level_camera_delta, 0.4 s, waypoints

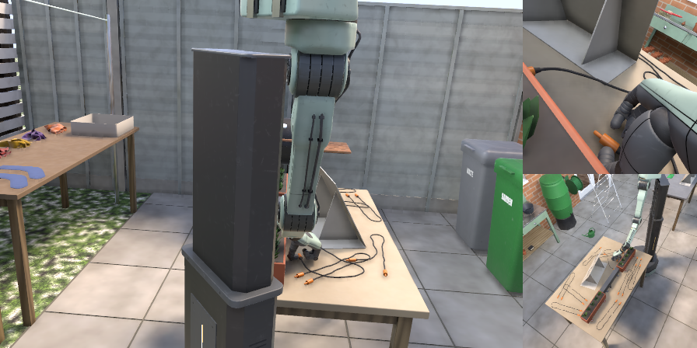R 199 805 1512, -10 97 24, 93 0 38, 18, tips 23 30 129, 23 82 131, 8 53 89, -13 48 79. Base. Camera 803, 1 30 96, 100 -5 0

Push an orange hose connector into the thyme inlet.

R502496500500500500493t499503500i500492500m500500500r500501500 B500500500
